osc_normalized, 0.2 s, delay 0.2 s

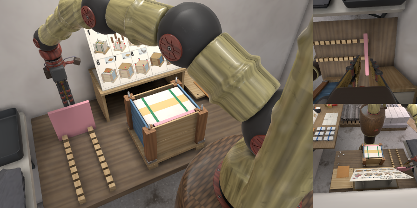R 827 99 228, 0 -1 -100, 96 -29 0, 29. Base. Camera -40 346 917, 57 -48 -67, -67 -75 -3

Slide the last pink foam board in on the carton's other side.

[0.002, -0.001, -0.005, 0.000, 0.000, 0.000, 0.56, 0.000, 0.000, 0.000]
